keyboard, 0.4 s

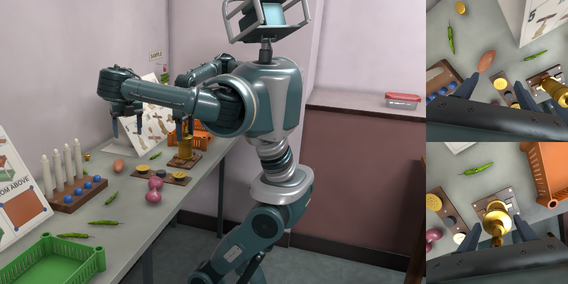R -94 530 1431, 0 100 0, 49 0 87, 70. L -301 497 1356, 1 100 1, 89 -1 46, 76. Base. Camera 642, 1 36 93, 100 -3 0

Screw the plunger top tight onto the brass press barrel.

R> r1 q50
